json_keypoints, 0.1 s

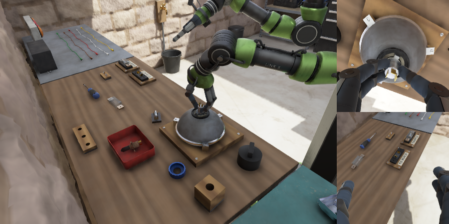R 530 -431 283, 62 -44 -65, -57 -82 0, 126, tips 0 -75 146, 12 74 147, -12 74 147. L 566 -64 137, -3 -1 -100, 66 -75 -1, 12, tips 0 16 145, 12 -13 146, -12 -14 146. Camera 782 540 589, -13 -79 -59, -98 21 -7
{"right": {"points": [455.4, -378.5, 360.8, 572.2, -371.3, 283.1, 488.4, -491.1, 283.6], "thumb": [0.0, -74.8, 145.6], "index": [11.5, 73.7, 146.7], "middle": [-11.5, 73.6, 146.7]}, "left": {"points": [569.1, -63.1, 256.9, 576.5, -76.1, 136.7, 555.1, -51.8, 137.2], "thumb": [0.0, 15.7, 144.7], "index": [11.5, -13.4, 145.9], "middle": [-11.5, -14.1, 146.3]}}

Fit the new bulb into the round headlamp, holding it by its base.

{"right": {"points": [455.4, -378.4, 360.8, 572.2, -371.3, 283.1, 488.4, -491.0, 283.5]}, "left": {"points": [569.2, -63.0, 255.2, 572.8, -71.5, 135.1, 559.4, -56.3, 135.3], "thumb": [0.0, 6.8, 141.7], "index": [11.5, -6.6, 143.2], "middle": [-11.5, -6.2, 143.3]}}
